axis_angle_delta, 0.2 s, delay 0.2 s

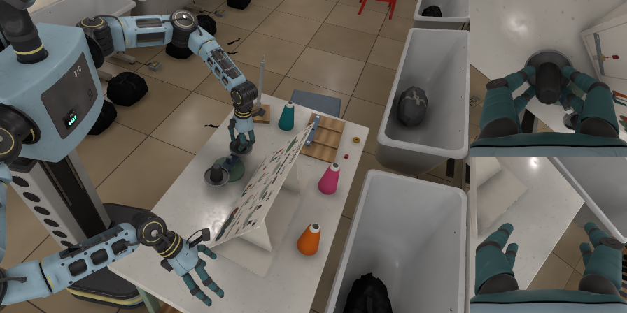R 542 -287 131, 64 -7 -77, 34 -87 36, 106, tips 18 -61 131, 19 61 131, -19 61 131, -19 -61 131. L 531 251 80, 0 0 -100, 63 -78 0, 38, tips 19 27 131, 19 -27 131, -19 -27 131, -19 27 131. Base. Camera 637 -592 942, -10 66 -74, 98 18 3

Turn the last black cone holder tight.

right position: 0.0 0.0 0.0; index: 0.0 0.0 0.0; middle: 0.0 0.0 0.0
left position: 0.1 0.1 -0.1; rotation: 0.26 0.10 -0.96 0.2; gripper: 2.8; thumb: 0.0 -0.4 0.0; index: 0.0 0.6 0.0; middle: 0.0 0.5 0.0; ring: 0.0 -0.5 0.0
base: 0.0 0.0 0.0
